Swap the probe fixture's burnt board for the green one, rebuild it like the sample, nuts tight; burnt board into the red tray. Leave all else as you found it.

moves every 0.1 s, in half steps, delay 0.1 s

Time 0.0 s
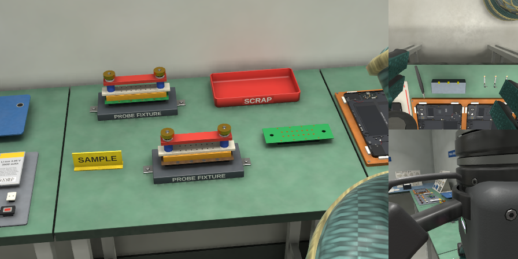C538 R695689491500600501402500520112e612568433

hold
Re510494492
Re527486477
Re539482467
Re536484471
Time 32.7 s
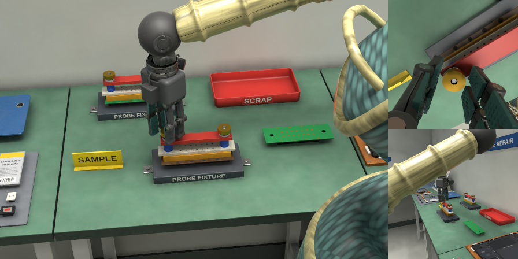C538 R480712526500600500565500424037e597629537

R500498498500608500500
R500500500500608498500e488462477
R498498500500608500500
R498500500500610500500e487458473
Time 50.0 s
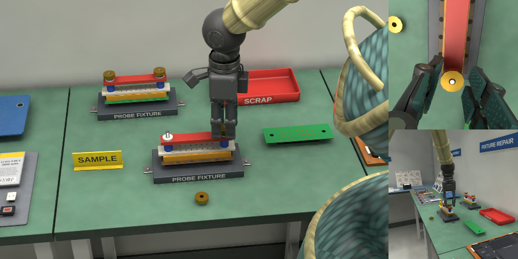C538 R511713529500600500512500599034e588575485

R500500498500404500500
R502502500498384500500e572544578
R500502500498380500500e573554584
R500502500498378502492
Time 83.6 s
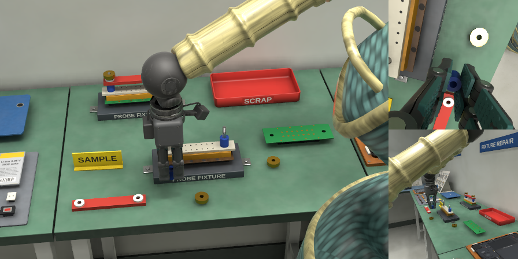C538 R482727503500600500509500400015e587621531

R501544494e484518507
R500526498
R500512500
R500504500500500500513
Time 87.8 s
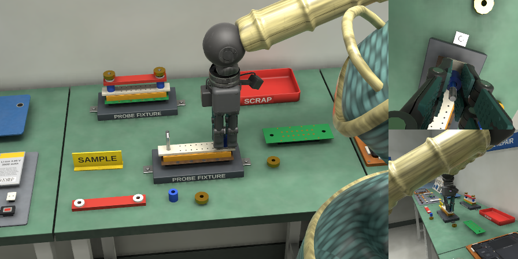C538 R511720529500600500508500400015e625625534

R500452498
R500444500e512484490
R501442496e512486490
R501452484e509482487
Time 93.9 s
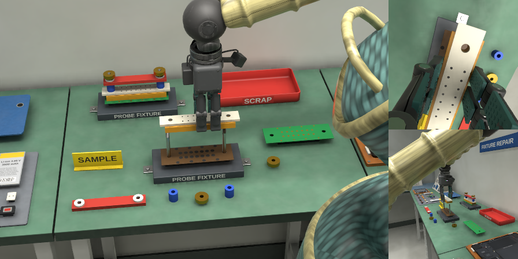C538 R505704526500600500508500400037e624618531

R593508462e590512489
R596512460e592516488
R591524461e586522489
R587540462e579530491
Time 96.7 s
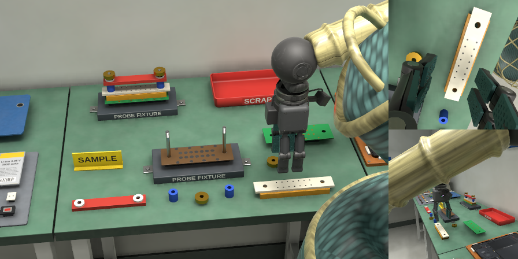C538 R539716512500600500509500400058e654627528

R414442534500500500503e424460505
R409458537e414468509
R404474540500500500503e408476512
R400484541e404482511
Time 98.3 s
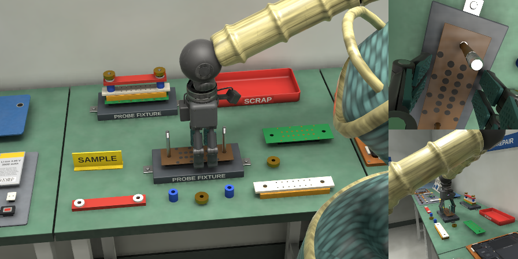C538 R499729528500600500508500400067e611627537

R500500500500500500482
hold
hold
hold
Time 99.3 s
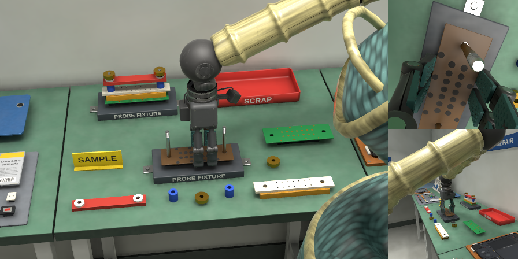C538 R500729528500600500508500400055e611627536

R500446500e514480491
R498430500e517476487
R500422500e517474485
R502422502e518474483
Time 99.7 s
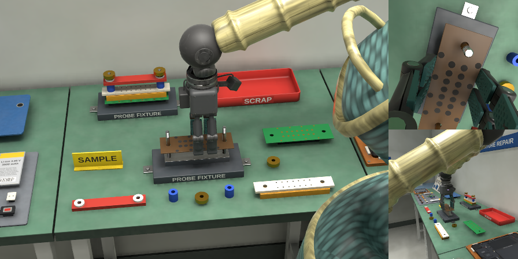C538 R500717528500600500508500400055e614622534

R507436516e521482488
R517456536e527496495
R532480566e538512504
R544498586e547522507
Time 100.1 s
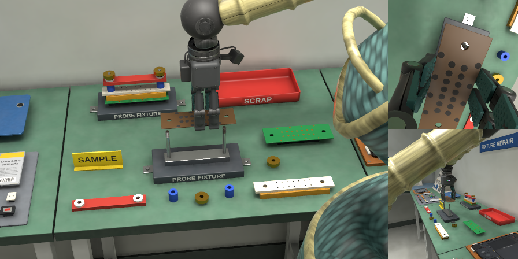C538 R502705534500600500509500400055e621621532

R550506598e547528509
R550506598e543528509
R550506598e539526508
R550506598e535526507
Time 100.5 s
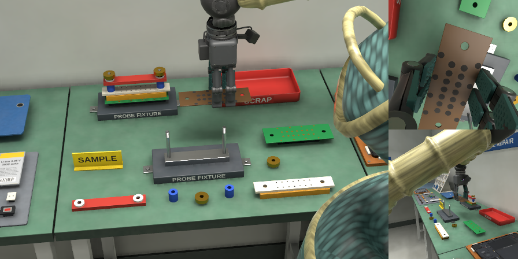C538 R513706555500600499509499400055e631627535

R550504598e529524506
R550504598e525522505
R550506598e519522506
R548514595e517526507
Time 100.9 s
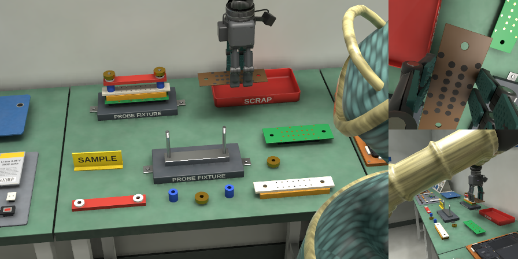C538 R524707576500600499509499400055e636632536

R542540584e510530510
R536564573e505536513
R531576561e501540516
R526572552e499536514
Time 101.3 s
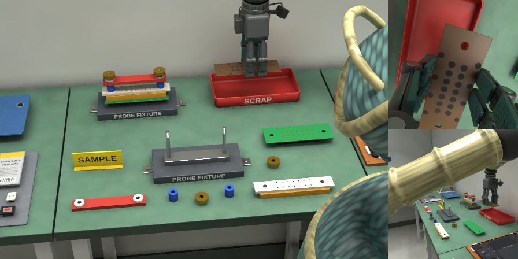C538 R533717594500600499509499400055e638640539

R519556536e498526510
R510534520e499516506
R503512507e499508504
hold
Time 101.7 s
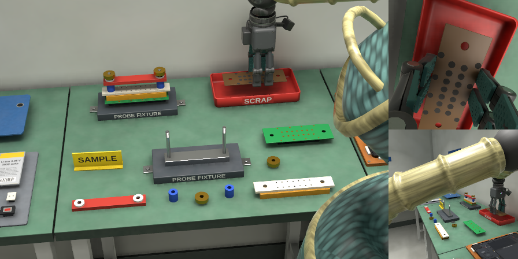C538 R537727601500600499508499400055e638644540

hold
hold
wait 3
R496498497
hold
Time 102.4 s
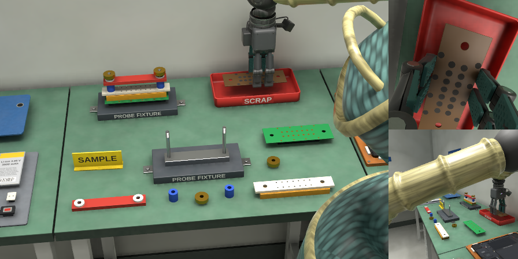C538 R537727601500600500509500400055e637644540

hold
hold
R500508498
R500518498
R500530498
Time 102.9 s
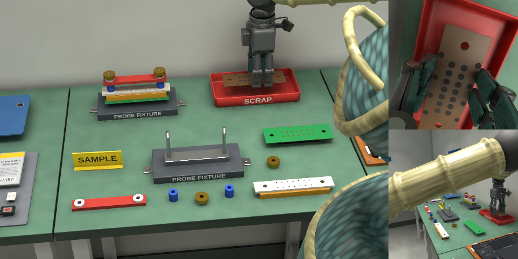C538 R537728601500600500509500400055e637645541

R500534498
R500528500
R500518500502500500500
R500508498
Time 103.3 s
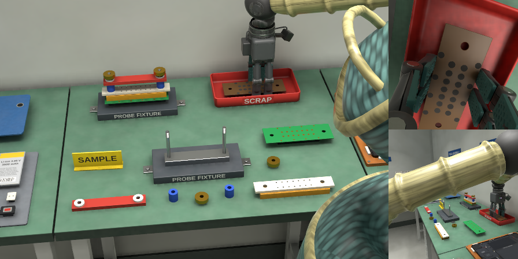C538 R537735601500600500509500400055e637647541

R500504498500500500510
R498500500500500500509
hold
hold
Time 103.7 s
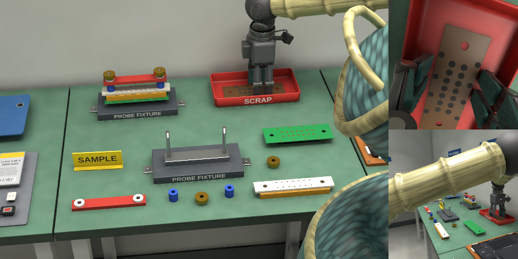C538 R537736601500600500509500400064e636647541

hold
hold
R500492500
R500482500e504500499
R500466498e505494497
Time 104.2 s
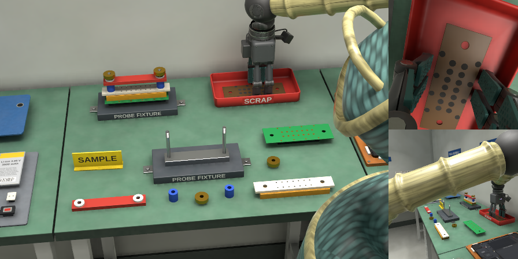C538 R537734601500600500509500400064e637647541

R501456496e507486493
R506454481e518482489
R514462460e531482486
R527480434e551488482
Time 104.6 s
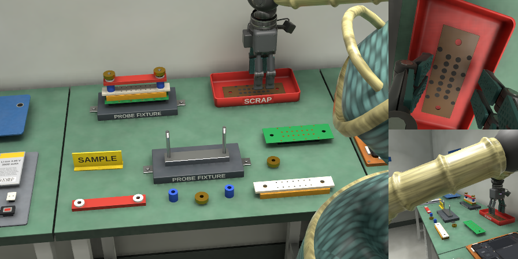C538 R539726597500600500509500400064e641643539

R538498412500500500503e568496477
R543508398498500500503e575504474
R543510396e573508474
R541510396e568512475
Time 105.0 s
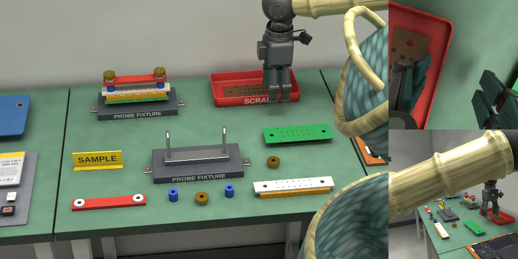C538 R547726577500600501509501400067e657643533

R541508398e566514475
R540508400e562514474
R537508409e554516476
R528506432e538514483
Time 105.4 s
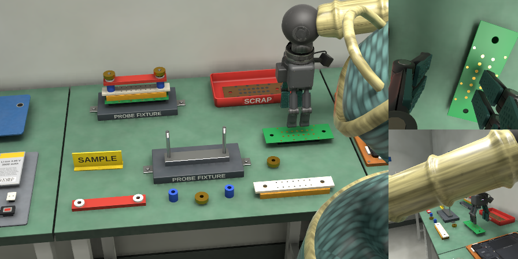C538 R556728556500600501508501400067e670646528

R516504458e522510490
R508504481
R501502494
hold
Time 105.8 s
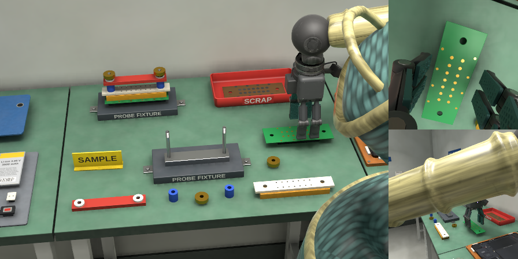C538 R558729550500600500508500400067e674648526

R498498500500500500500
hold
hold
R500500498
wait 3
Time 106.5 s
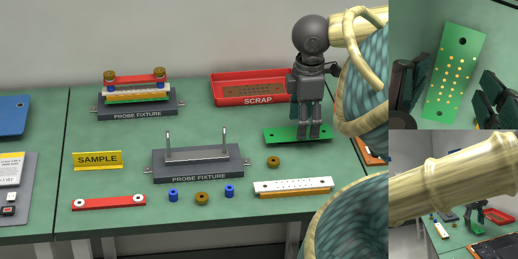C538 R558729550500600500508500400067e674648526

hold
R500500500
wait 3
R502510500
R504520503
R502526500
R500522500
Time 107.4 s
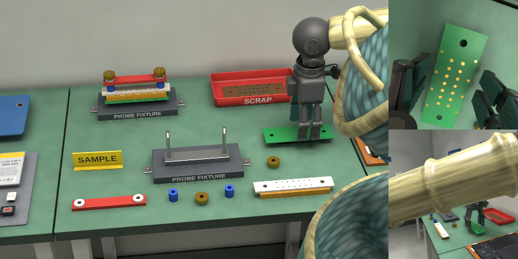C538 R559732551500600500508500400067e674649527

R498512500
hold
R500500498
R500500498500500500483
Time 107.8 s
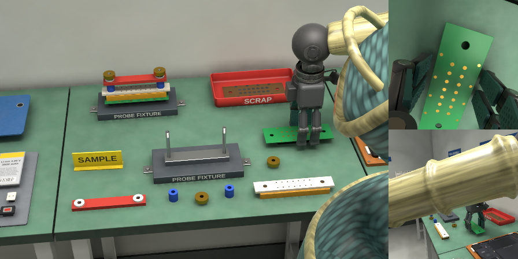C538 R559735551500600500508500400067e673649527

hold
hold
hold
hold
R500500500500500500493
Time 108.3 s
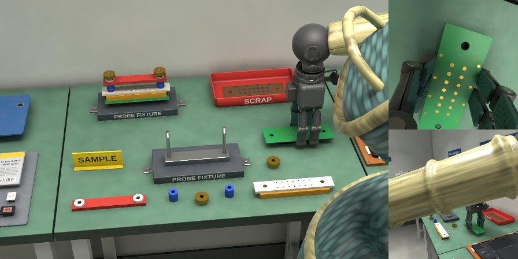C538 R559735551500600500508500400055e673649527

R500500500500500500504
hold
hold
hold
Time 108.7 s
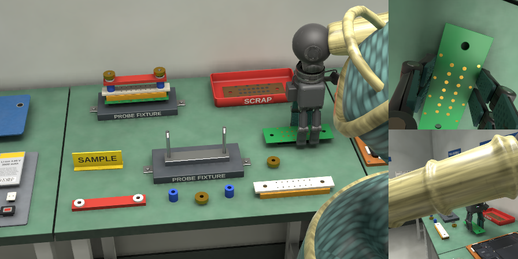C538 R559735551500600500508500400055e673649527

hold
R498488500
R496472497
R485448493
R470430488e482470500
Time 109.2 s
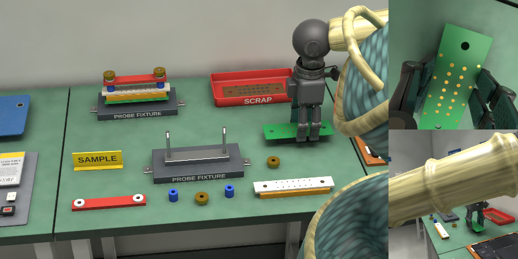C538 R558729550500600500508500400055e673647526

R451420482e460458506
R435422477e445446509
R426426473e435442509
R420436470e429444508
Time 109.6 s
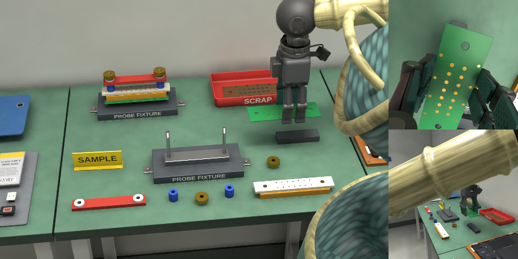C538 R545712546500600500509500400055e662636528

R411460464e416450512
R402480462e405456516
R398492461e399460514
R398494461e400466513
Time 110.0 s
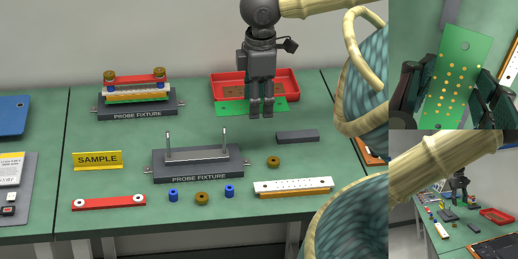C538 R527706539501600500508500400055e648628530

R400492462e400472509
R404496462e403476505
R417504467e416484503
R436514475e434494505
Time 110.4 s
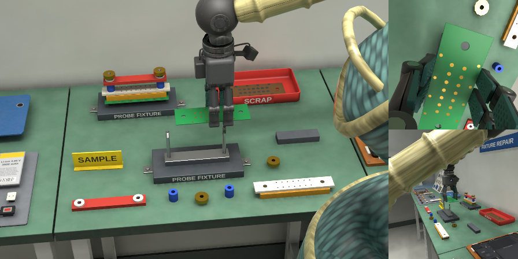C538 R504705530501600500508500400055e621620532

R464524487e460504506
R487528495e482510507
R498518500
hold
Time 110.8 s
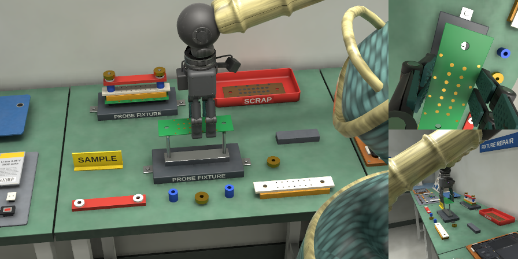C538 R499710528500600500508500400055e615621533

hold
R502500500
R502500500
hold
hold
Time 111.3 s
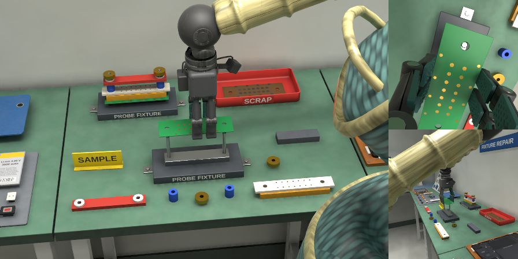C538 R499710528500600500508500400055e615621533

R502500498
R502500500
hold
hold
hold
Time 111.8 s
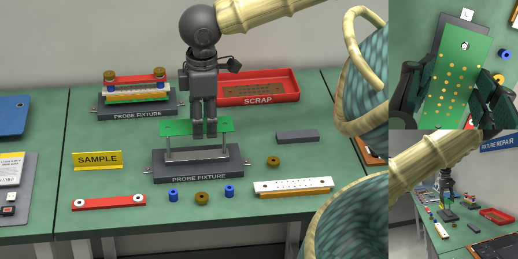C538 R500710528500600500508500400055e615621533

R500502498
R500506498
R500508500
R500508500
R500508500
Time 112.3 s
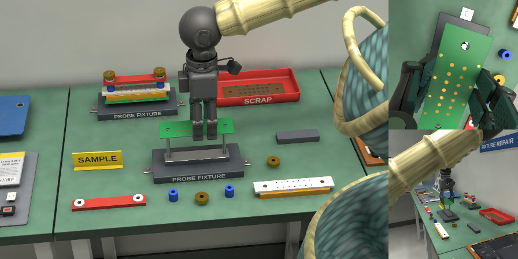C538 R500711528500600500508500400055e615621533

R500510500
R500512500
R500512498
R500510498
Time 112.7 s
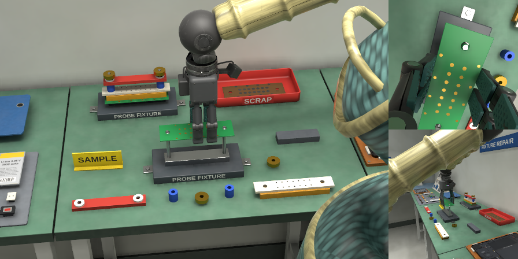C538 R500714528500600500508500400055e615622534

R500506500
R500504500
R500504498
R500504498
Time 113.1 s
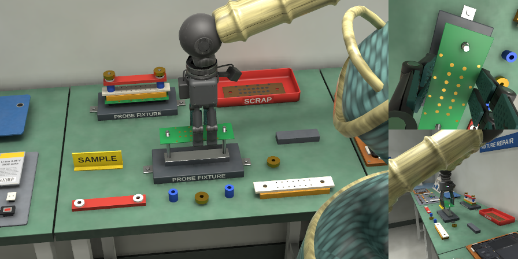C538 R500716528500600500508500400055e614622534

R500506500
hold
R500500500
hold
hold
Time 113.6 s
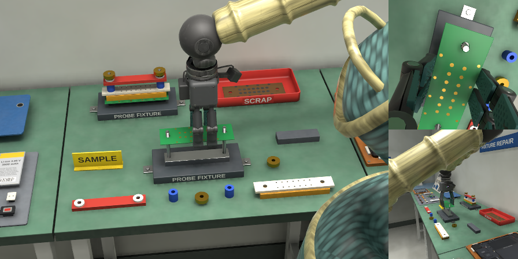C538 R500716528500600500508500400055e614622534

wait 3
R498502500
hold
R496502499
hold
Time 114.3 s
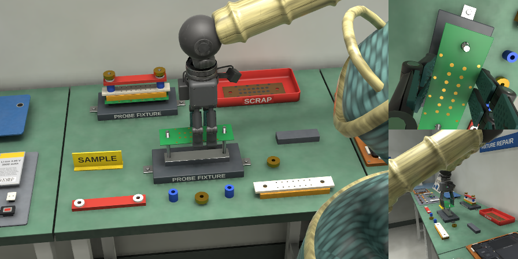C538 R499716528500600500508500400055e614622534

hold
R498500498
hold
hold
R500498498
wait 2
R502500500
R500500500
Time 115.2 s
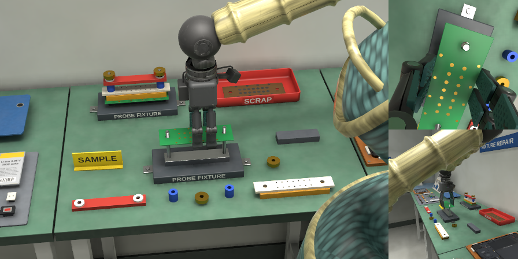C538 R499716528500600500509500400055e614622534

R498502500
hold
hold
hold
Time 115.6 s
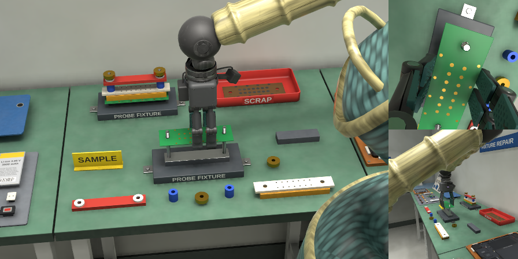C538 R499717528500600500508500400055e613622534

R500508500
R500518498
R500532498
R500542500
R500544500e490518510
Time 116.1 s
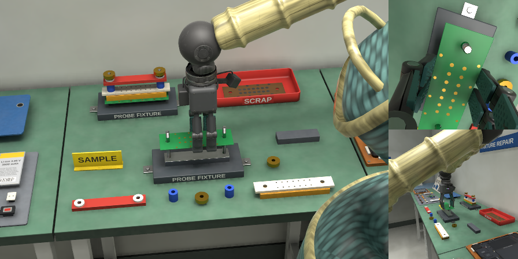C538 R499722528500600500508500400055e612624535

R500540500e494520511
R500528498e495516507
R500516498e497508504
R500508500e498504502
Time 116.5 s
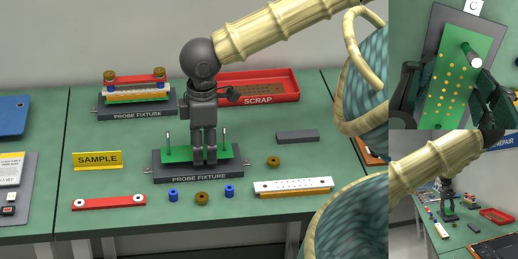C538 R499729528500600500508500400055e610627537

R500504500500500500510e498502502
R500502500500500500509
hold
hold
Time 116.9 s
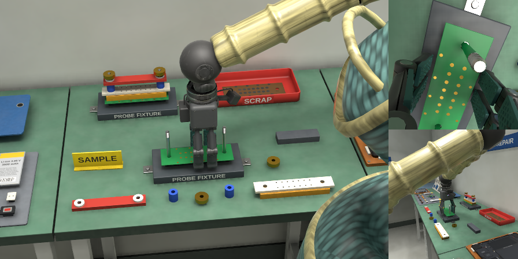C538 R499730528500600500508500400065e610627537

hold
hold
R500484500
R498466500
R498444498e513480488
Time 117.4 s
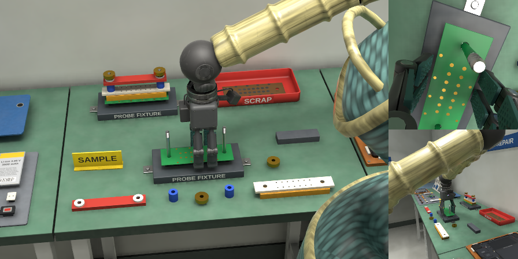C538 R499728528500600500508500400064e611626536

R498428498e517476487
R500420500e517474485
R502422500500500500497e518472483
R516440493e526478485
